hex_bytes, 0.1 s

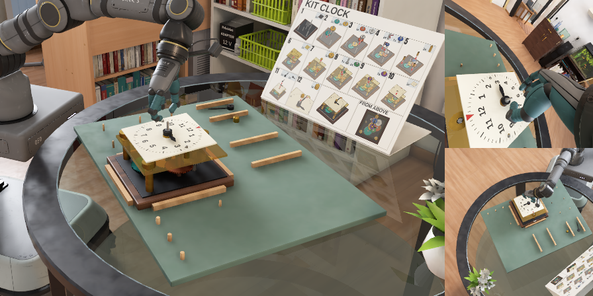R -99 503 1014, 4 100 0, -50 2 -87, 18, tips 14 18 90, 14 61 92, 5 37 62. Base. Camera 649, 1 49 87, 100 -3 0

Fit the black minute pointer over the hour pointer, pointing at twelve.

8007C27FD8047FD780C58800800800800800800800800800800800800
